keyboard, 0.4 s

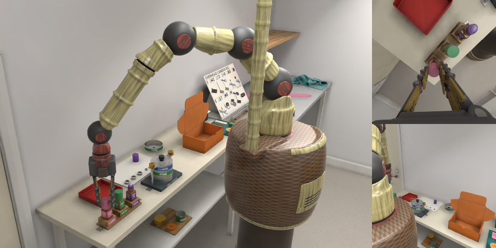R -288 806 1128, 0 100 0, 98 0 20, 29. Base. Camera 913, 1 40 92, 100 -1 0

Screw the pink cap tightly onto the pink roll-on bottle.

> w1 e46 x29
